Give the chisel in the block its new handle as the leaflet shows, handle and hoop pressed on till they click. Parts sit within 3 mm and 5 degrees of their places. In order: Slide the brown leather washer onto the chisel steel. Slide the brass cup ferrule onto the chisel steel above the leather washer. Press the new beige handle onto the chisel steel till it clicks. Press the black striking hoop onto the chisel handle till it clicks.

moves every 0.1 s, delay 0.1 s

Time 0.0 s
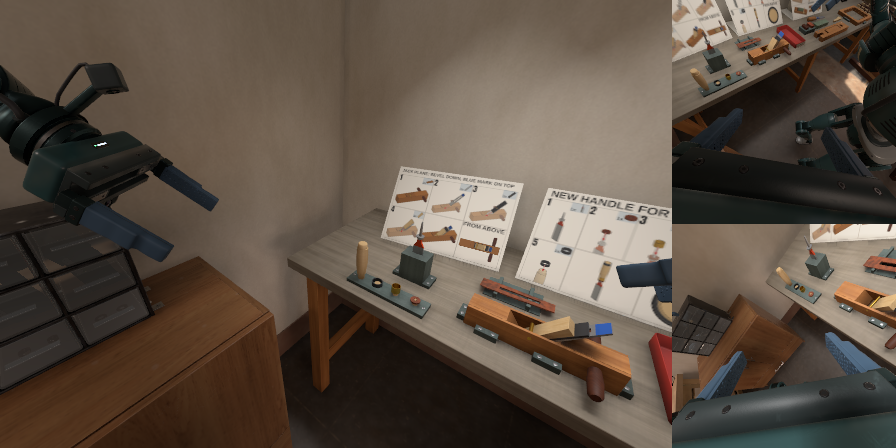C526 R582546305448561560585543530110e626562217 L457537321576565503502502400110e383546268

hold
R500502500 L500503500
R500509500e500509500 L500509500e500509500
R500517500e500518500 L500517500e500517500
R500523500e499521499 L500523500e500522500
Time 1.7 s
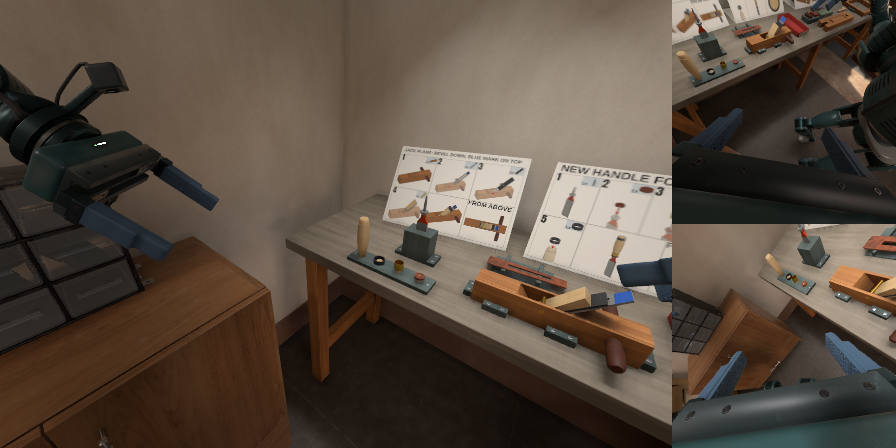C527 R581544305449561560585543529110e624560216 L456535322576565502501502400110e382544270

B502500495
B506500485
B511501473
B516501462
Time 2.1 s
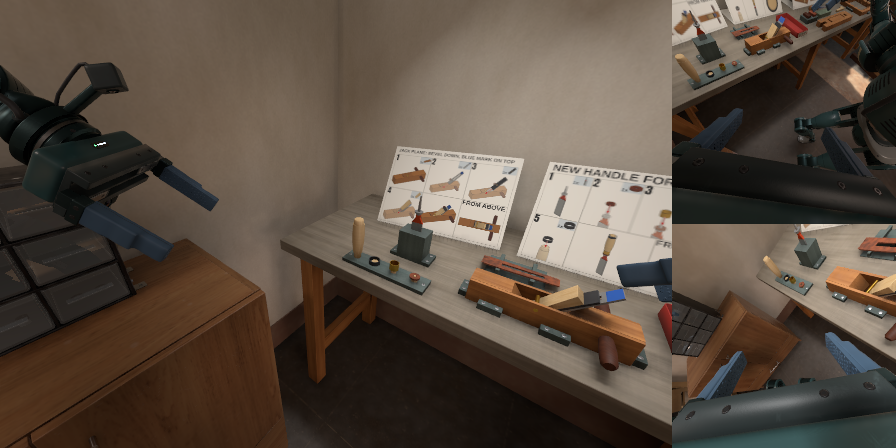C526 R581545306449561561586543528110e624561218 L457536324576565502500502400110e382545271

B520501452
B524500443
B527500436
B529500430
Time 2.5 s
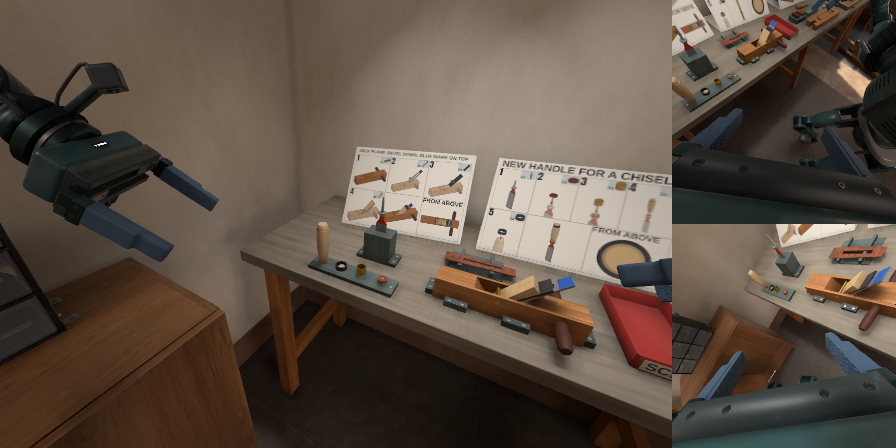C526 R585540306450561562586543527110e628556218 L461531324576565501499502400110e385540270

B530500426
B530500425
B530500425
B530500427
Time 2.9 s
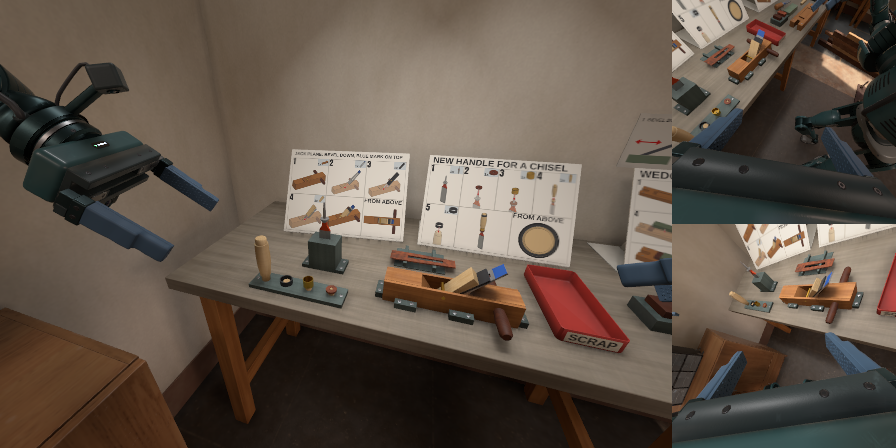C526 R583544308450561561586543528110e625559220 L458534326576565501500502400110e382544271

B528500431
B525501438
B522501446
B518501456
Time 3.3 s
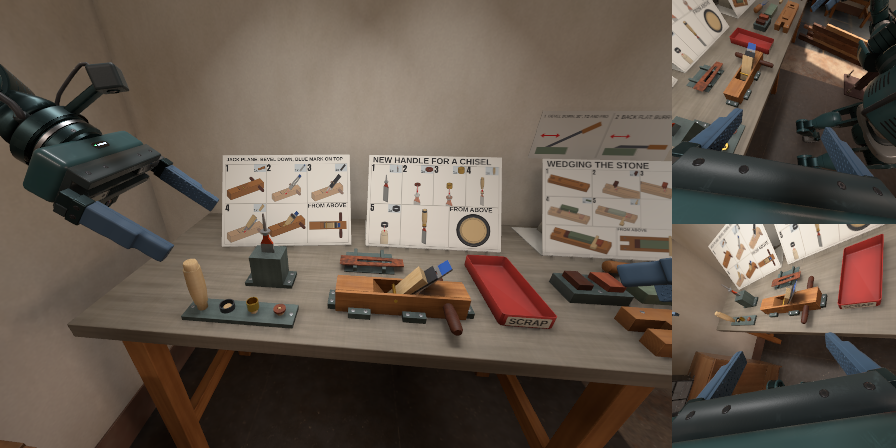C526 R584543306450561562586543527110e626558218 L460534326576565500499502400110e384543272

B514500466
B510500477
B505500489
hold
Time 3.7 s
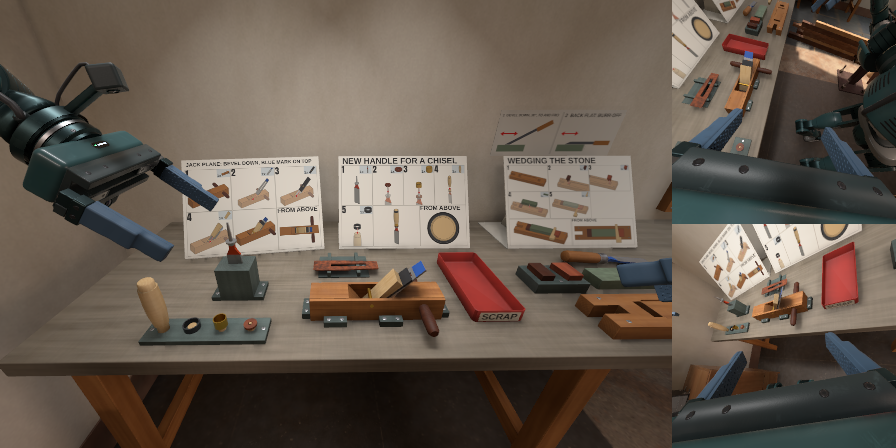C527 R584549303448561560585543530110e628565214 L459540318576565503502502400110e385549265

hold
L500502501500498500500 B500500500
L501505504500496500494
L502509506500493500500
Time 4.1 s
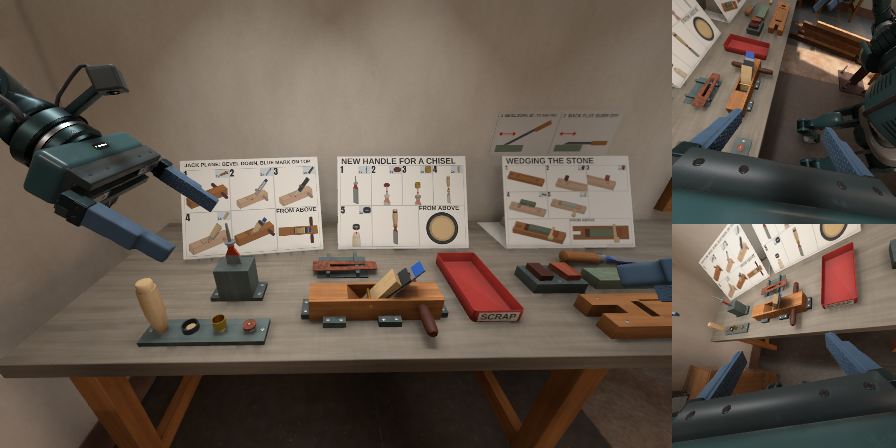C527 R584549303448561560585543530110e628565215 L459540318576565505505502400110e385549265

L502513508500490500492
L502517511500486499500
L502519513500484499494
L502520513500484500500
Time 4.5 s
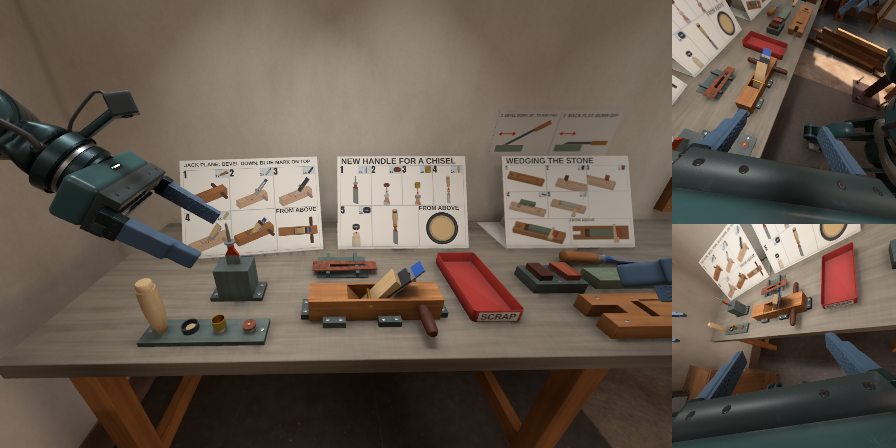C527 R583549303448561560585543530110e628565214 L460547322574564518522502403094e382551262

L502521514500483500494
L502520514500483499500
L502520513500483499494
L501519513500483500500
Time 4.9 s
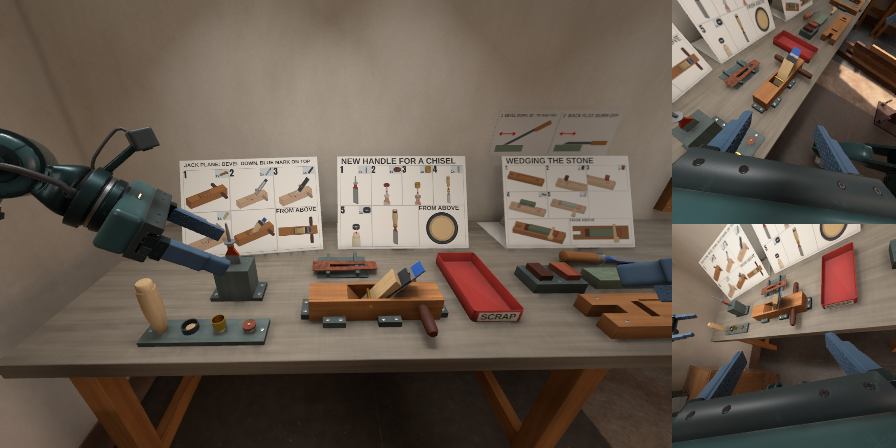C527 R583549303448561560585543530110e628565215 L460556328568564536546501411082e380554258

L501519512500484500494
L501518511500484500500
L500517511500483500494
L500516510501483500500
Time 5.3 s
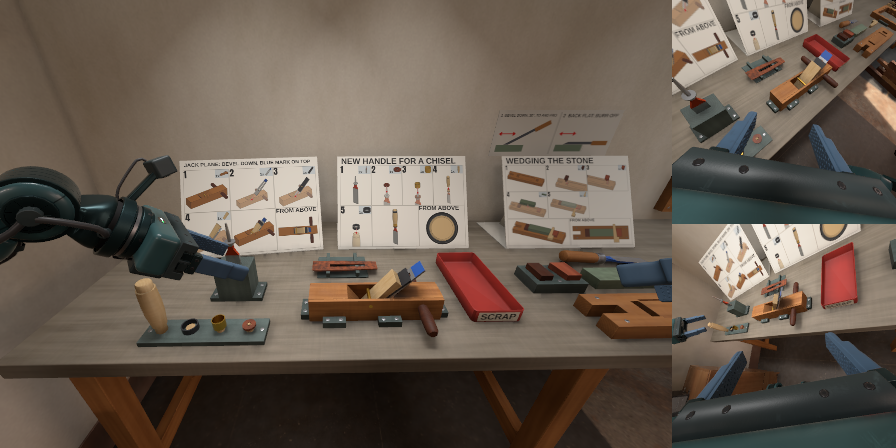C527 R584549303448561560585543530110e628565215 L461564333556564552567501426070e379556257

L500516509500484499494
L499515509500484499500
L499514509500483500494
L499514508500483500500
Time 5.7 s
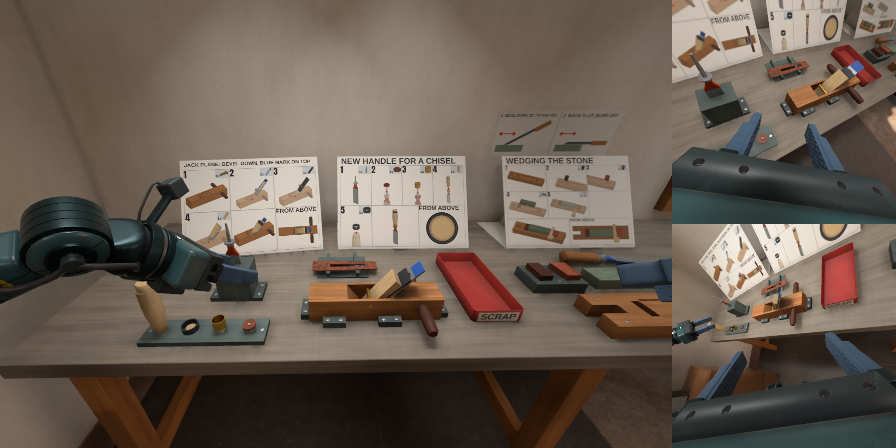C527 R584549303448561560585543530110e628565214 L460571338542564565584501445057e380557258

L499515508500483500500
L499520510500483499500e509506511
L500526512500483499500
L500530513500483500500
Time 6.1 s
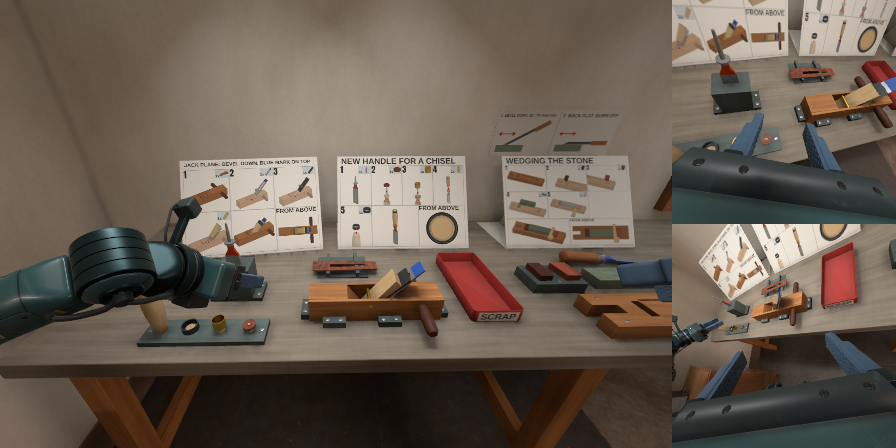C527 R584549303448561560585543530110e628565215 L460579342524563574595500468055e384560262

L500532512500484500497
L499527509501486500500
L499521506501488500500
L499514504500491500500
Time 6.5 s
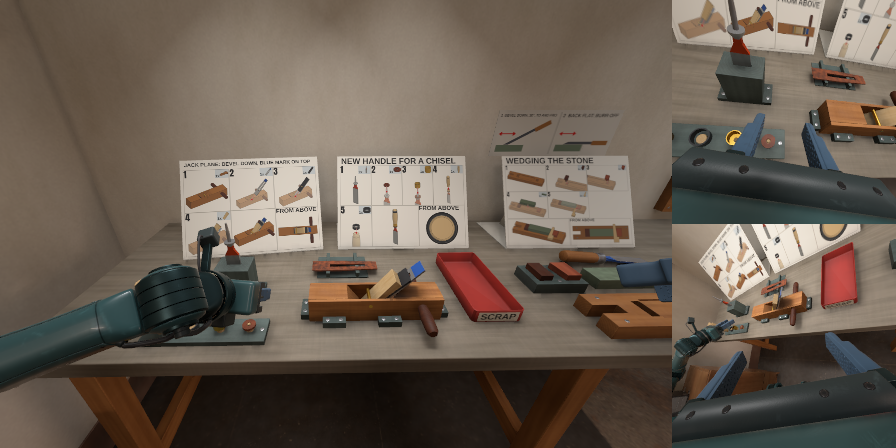C527 R583549303448561560585543530110e628565214 L460592346507563577600501491052e390567268

L499508502500495500500
L499503501500498500500
hold
hold
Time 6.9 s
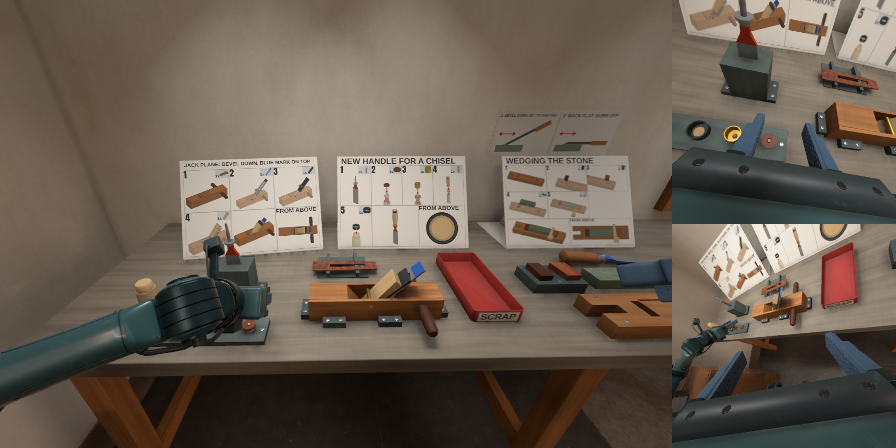C527 R584549303448561560585543530110e628565215 L459595347501563578600500498052e393570270

hold
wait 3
L498505499
L496511499
L494520499
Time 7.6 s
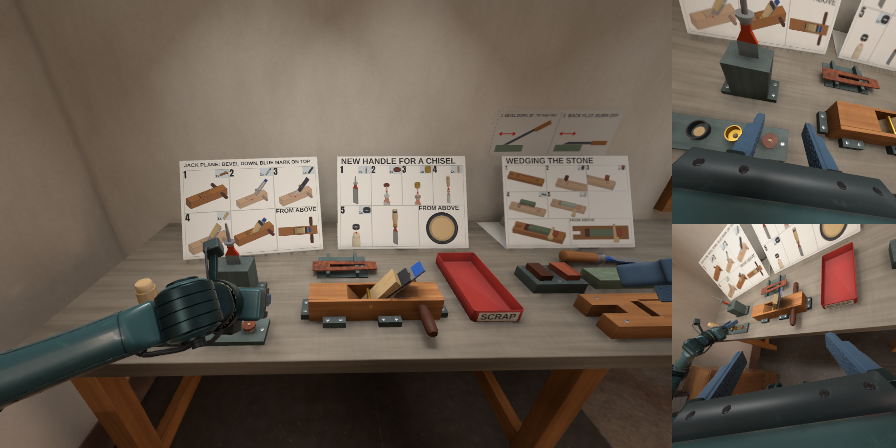C527 R584549303448561560585543530110e628565214 L459596347502563578600500498052e393570269

L493526498500500500492
L494526498
L496524499500499499488e498508494
L498519500
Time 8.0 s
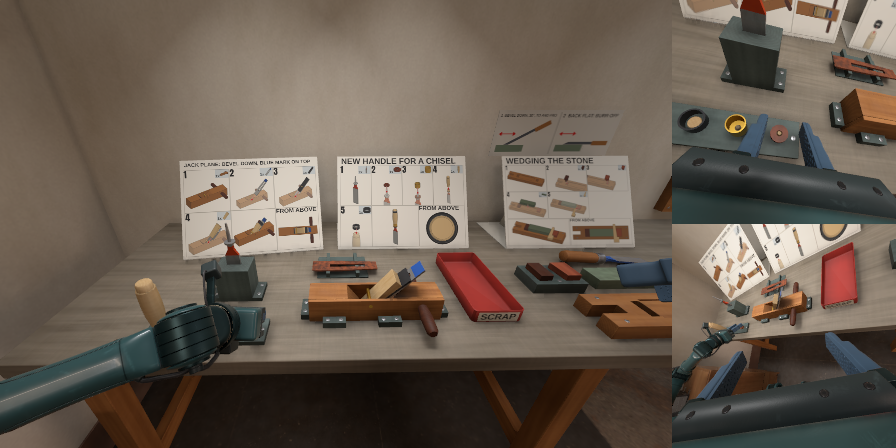C527 R584549303448561560585543530110e628565214 L456607346502563578600500498040e391575266

L499513500500500500500
L500507499
hold
hold
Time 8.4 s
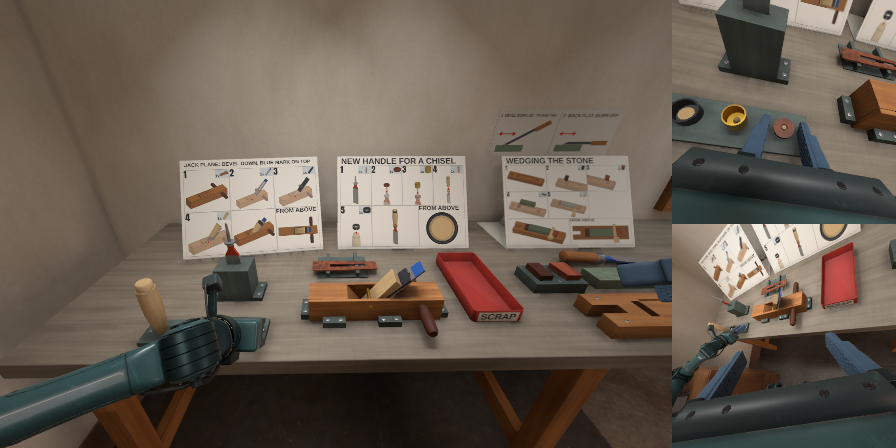C527 R584549303448561560585543530110e628565214 L456612346501563578600500498038e391577264

L500500500500500500485
hold
hold
hold
hold
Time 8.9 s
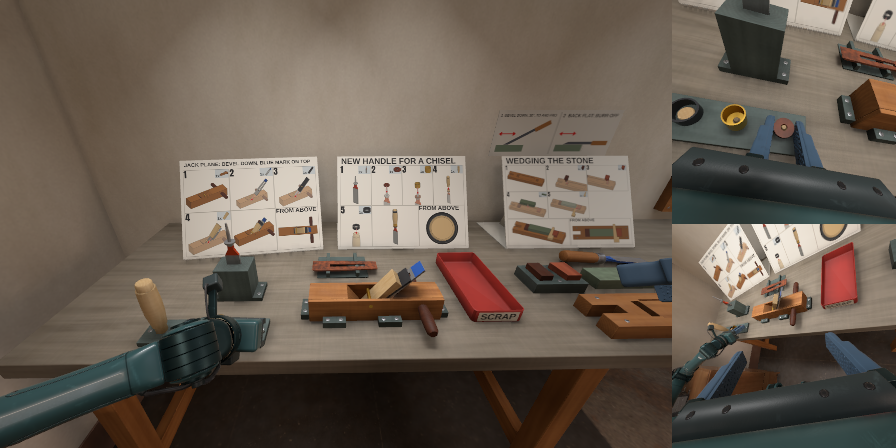C527 R584549303448561560585543530110e628565215 L456612346501563578600500498027e391577264

hold
L500495500
L500488501
L499478501
L497469502
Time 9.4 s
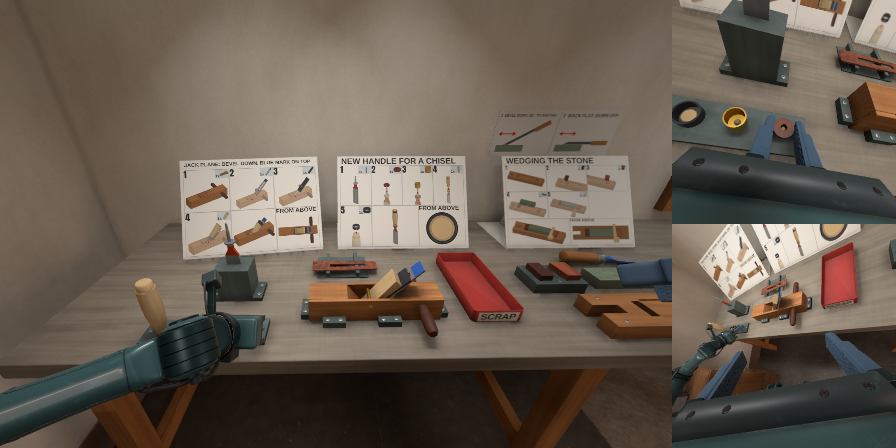C527 R584549303448561560585543530110e628565215 L456609346501563578600500498026e391576265

L493461507
L488457512
L484456516e495473504
L481457518
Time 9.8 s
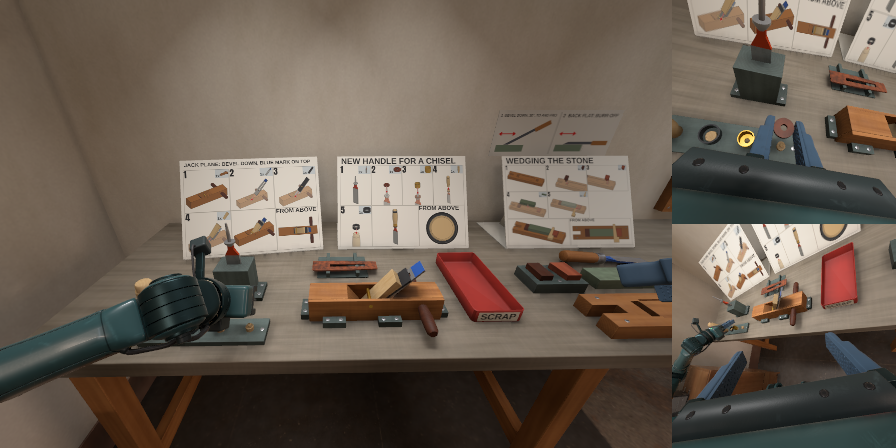C527 R584549303448561560585543530110e628565215 L453593349501563578600500498026e390569267

L480458519
L481460518
L484463516
L487469514
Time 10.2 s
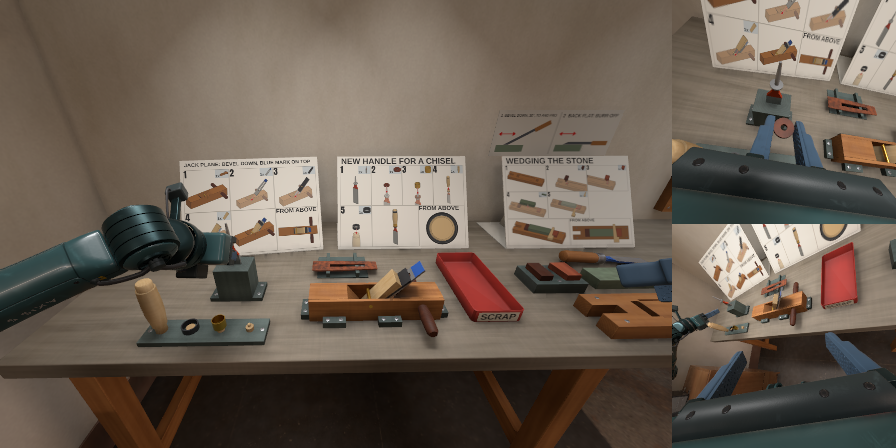C527 R584549303448561560585543530110e628565214 L444574357502563578600500498026e388558268

L491479510
L494488506
L497495502
hold
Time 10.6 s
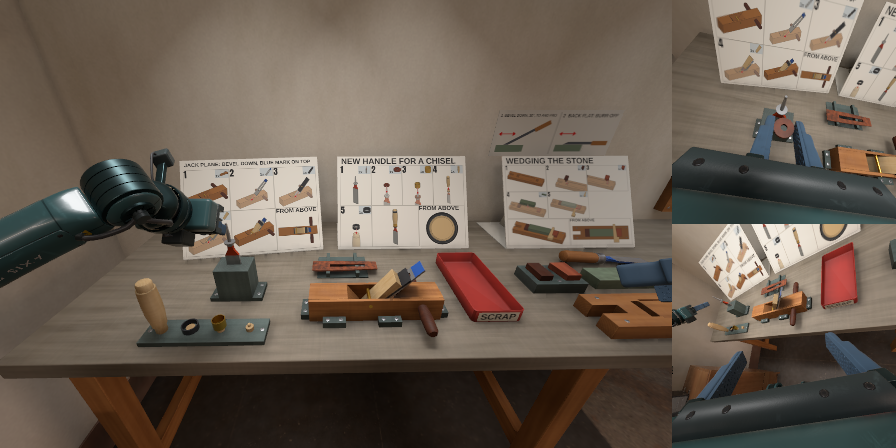C527 R584549303448561560585543530110e628565214 L440564362502563578600500498026e389554269

L499500500
hold
hold
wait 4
L500500505
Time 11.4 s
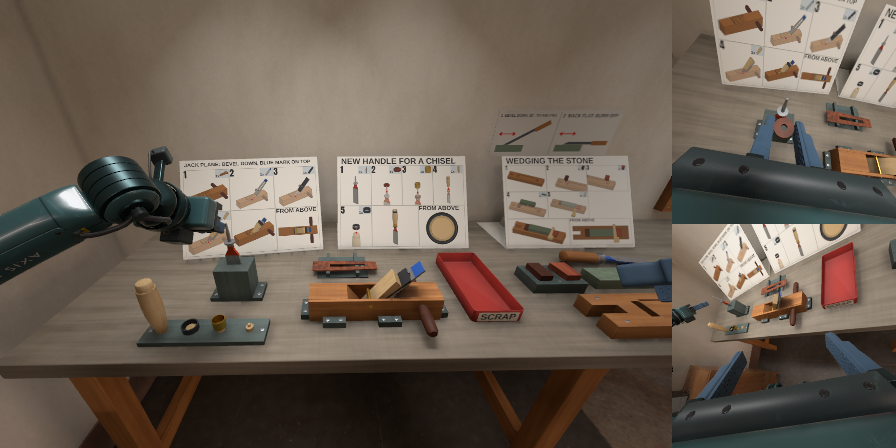C527 R584549303448561560585543530110e628565214 L440564362501563578600500498026e389554269

L501500511
L501501517
L501502521
L501503523
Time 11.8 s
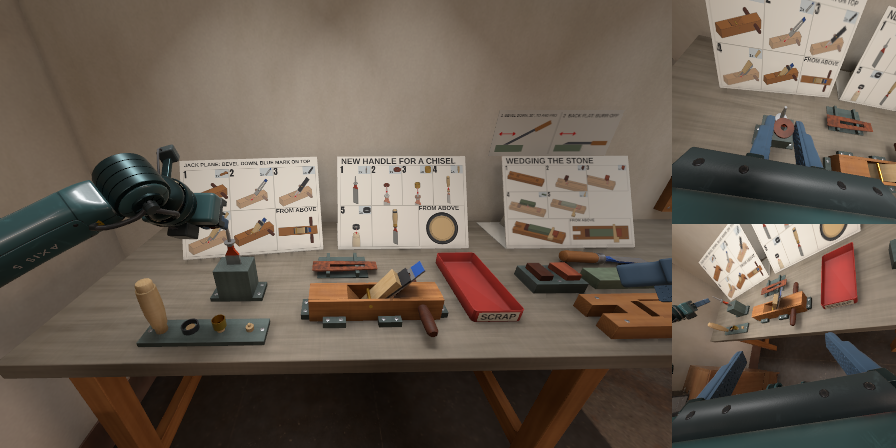C527 R584549303448561560585543530110e628565214 L440564366501563578600500498026e391554271

L501504522
L501505516
L501505511
L500508506
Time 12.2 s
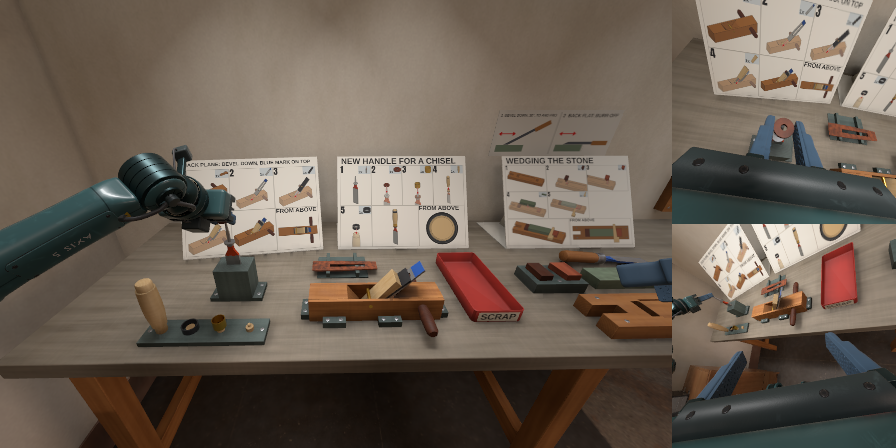C527 R583549303448561560585543530110e628565214 L440566376502563578600500498026e396554276

L500511502
L500514500
L500516499
L500517500
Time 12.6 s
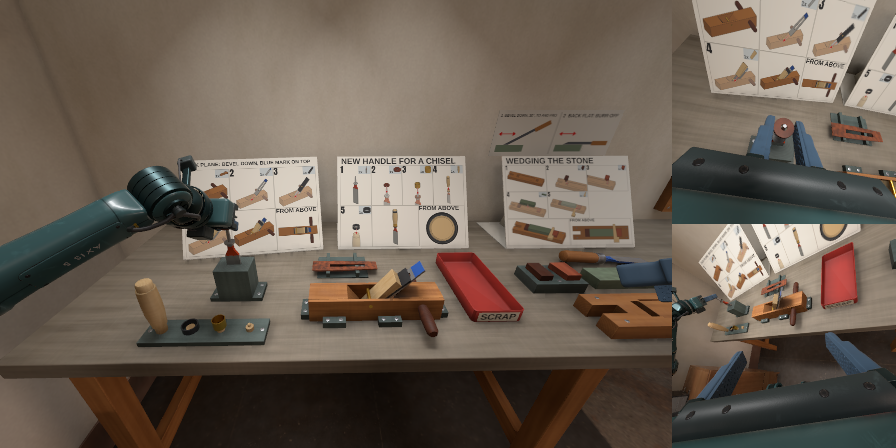C527 R584549303448561560585543530110e628565214 L440572377501563578600500498026e397556276

L500515500
L500512500
L500510500e498501498
L500507500
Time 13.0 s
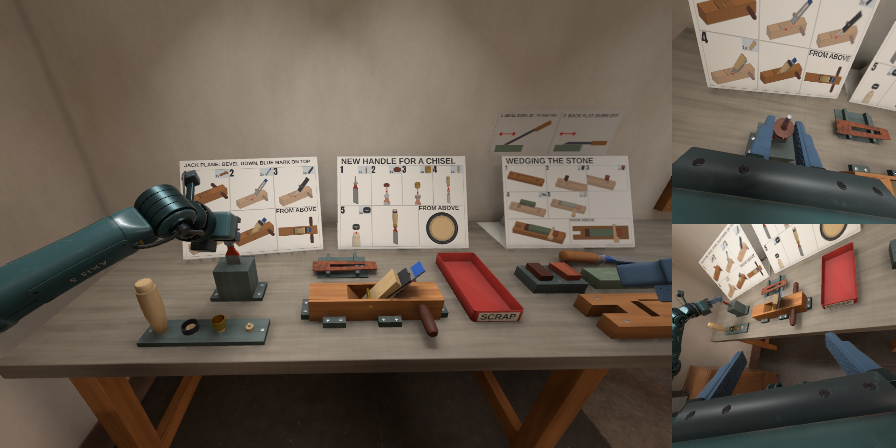C527 R584549303448561560585543530110e628565214 L440578377501563578600500498026e396559275

L500504500
hold
hold
hold
L499501500499500500516
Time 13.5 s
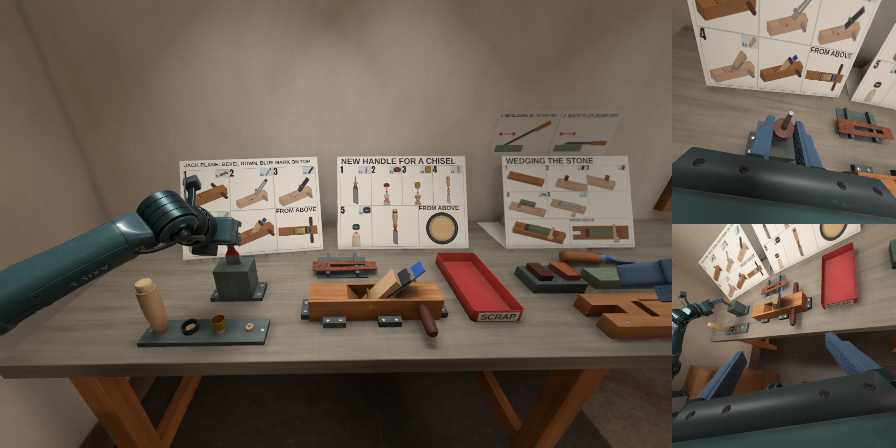C527 R584549303448561560585543530110e628565214 L440579377501563578600500498026e396560275

hold
L500500500
hold
hold
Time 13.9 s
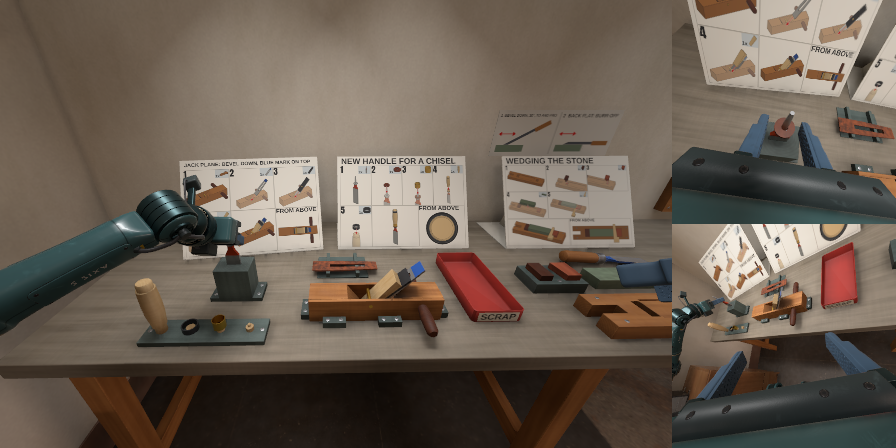C527 R584549303448561560585543530110e628565214 L440580377501564577600500498042e396559275

L500500500
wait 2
L500500496
L500501490500500500503
L499502481
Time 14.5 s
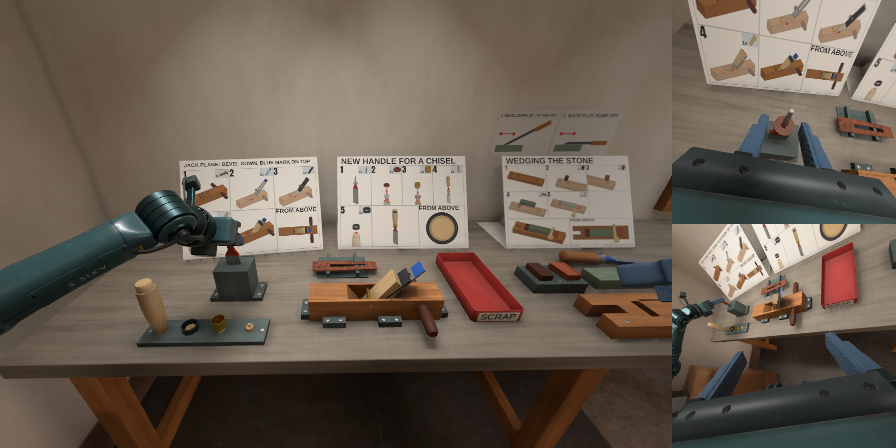C527 R584549303448561560585543530110e628565214 L440580376501564577600500498042e396559275

L499506474500499500500
L500516468
L501525466500499500500
L500530466500498500500
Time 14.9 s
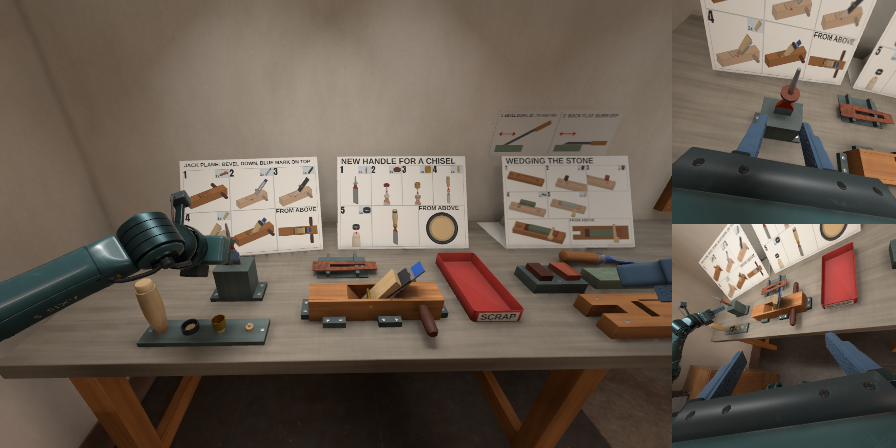C527 R584549303448561560585543530110e628565214 L440584363500563577600500499045e390562269

L501530468
L501527472499499500500
L501522477
L500515484500499500500
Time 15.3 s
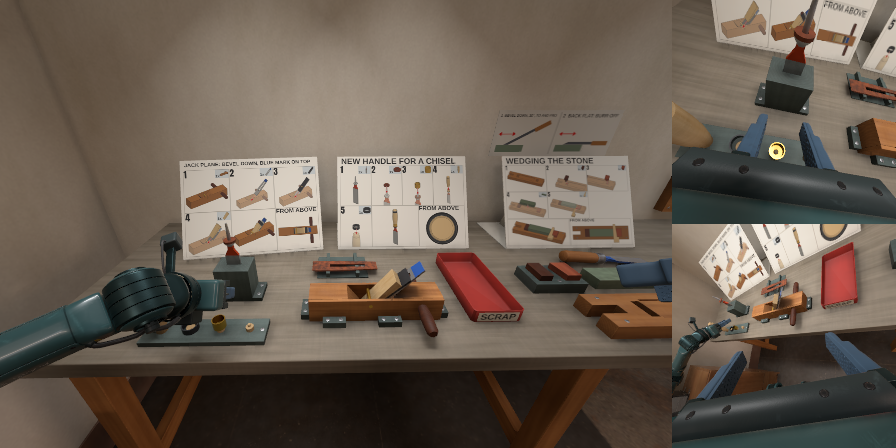C527 R584549303448561560585543530110e628565214 L440597350499563577600500502045e384569260

L500509491
L500504496
hold
hold
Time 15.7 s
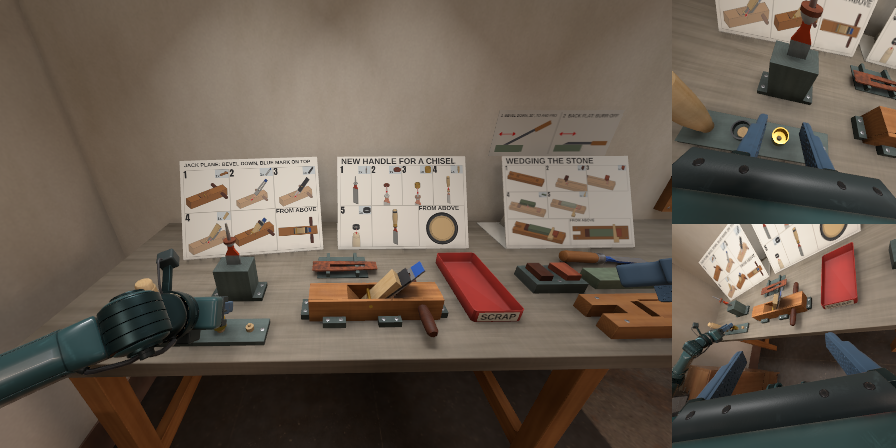C527 R584549303448561560585543530110e628565214 L441600346498563577600500502045e383571257

hold
hold
hold
L500500501
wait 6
L501504500
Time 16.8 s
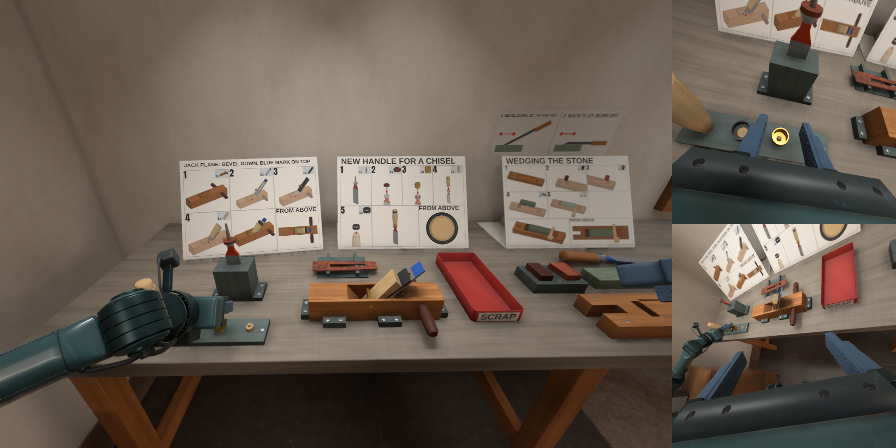C527 R584549303448561560585543530110e628565214 L441600346498563577600500502045e383571257

L501509500500500500496e501500501
L501516500
L500519500500500500492
L500517499
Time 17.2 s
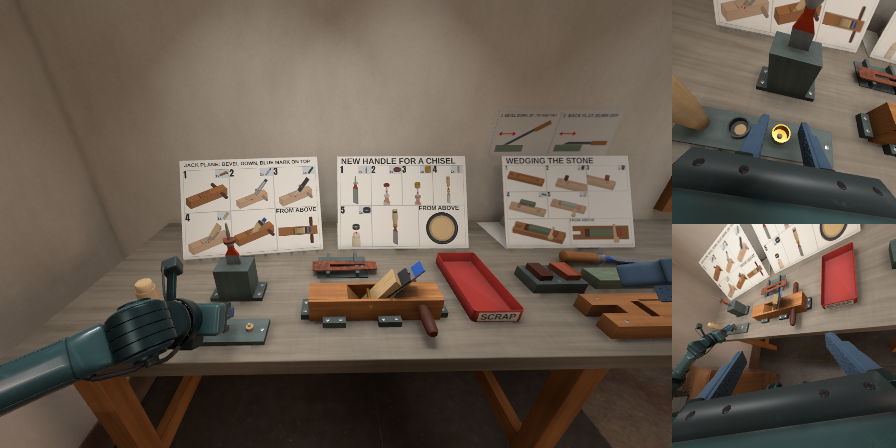C527 R584549303448561560585543530110e628565214 L441605346498563577600500502038e383572257

L500511500
L500506500
hold
hold
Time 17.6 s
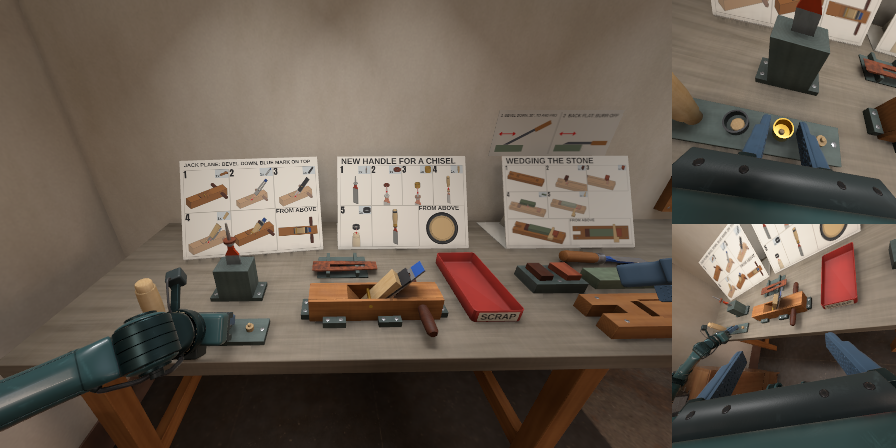C527 R584549303448561560585543530110e628565214 L441609346498563577600500502037e384575257

L500500500500500500485
hold
hold
hold
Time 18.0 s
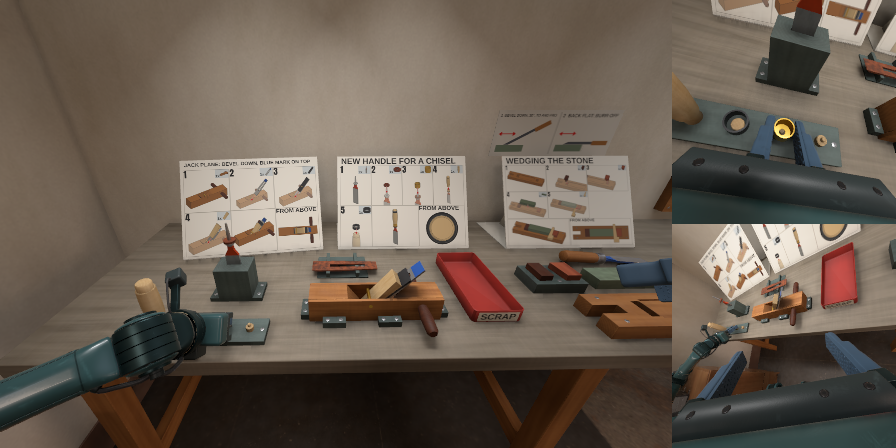C527 R584549303448561560585543530110e628565214 L441609346498563577600500502026e384575257

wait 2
L500495500
L500489500
L500480501
L500472502
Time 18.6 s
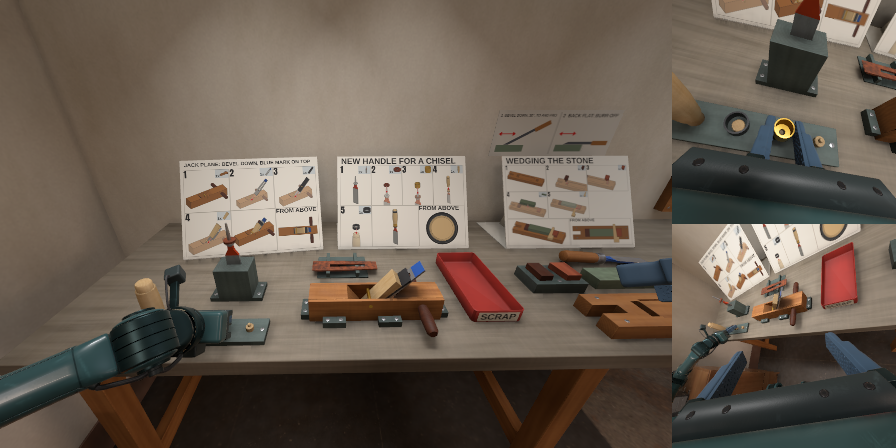C527 R584549303448561560585543530110e628565214 L441607346498563577600500502025e384574257

L499464506
L500458510e502478512
L500456515
L500457517
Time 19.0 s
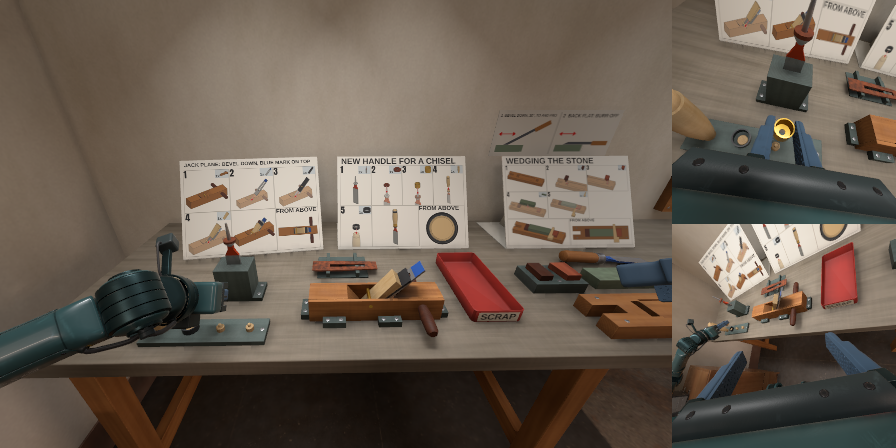C527 R584549303448561560585543530110e628565214 L441592349498563577600500502025e384567260

L500457518
L500458518
L499464516500500501500
L500471514
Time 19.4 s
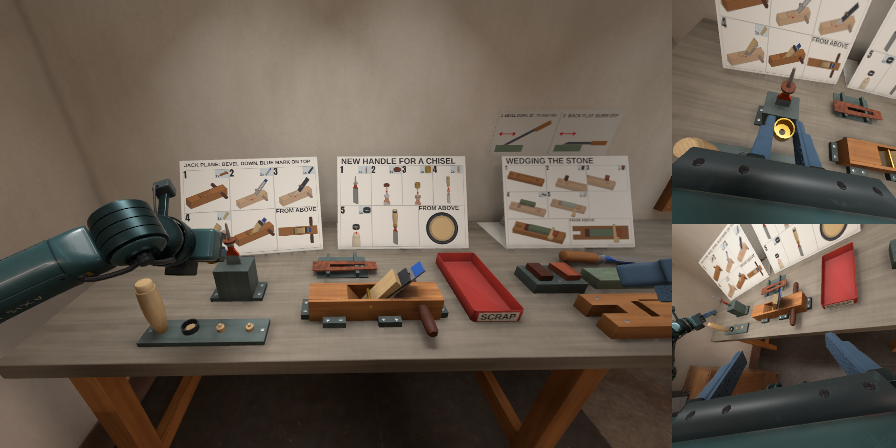C527 R584549303448561560585543530110e628565214 L441573357498564577600500502025e387558267

L500480509
L500488505
L500494503
L500498501
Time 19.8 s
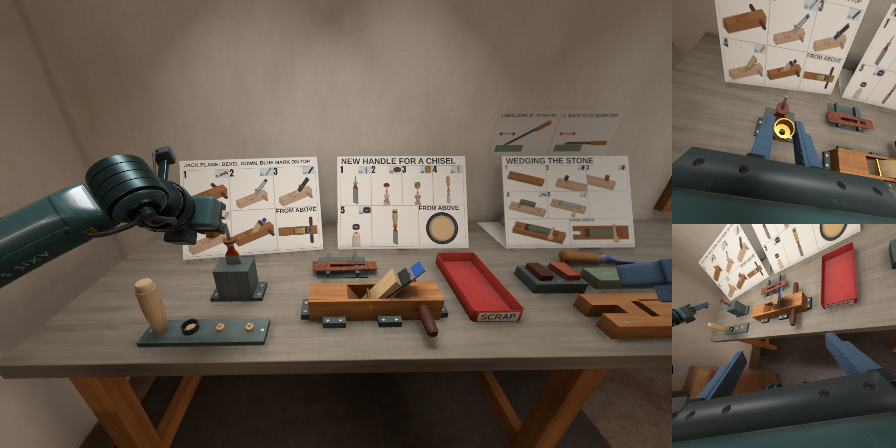C527 R583549303448561560585543530110e628565214 L441563361498564577600500502025e390553271

hold
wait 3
L499501500
hold
hold
